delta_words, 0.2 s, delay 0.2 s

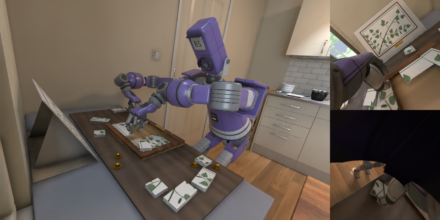R -163 339 978, 0 100 0, 92 0 -39, 56, tips 15 11 124, 24 82 125, 6 83 125, -10 40 66. L -102 307 646, -14 98 -11, 79 18 58, 25, tips 15 -27 124, 24 -67 125, 7 -67 125, -10 -40 66. Base. Camera 383, 3 30 95, 99 -11 0

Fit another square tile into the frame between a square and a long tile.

R right 0 open 1t500500500i500500500r500500499 L right 39 up 2 near 51 tipaway 3 cw 14 tipright 7 open 27t500514500i500487500m500487500r500500501 B500500500
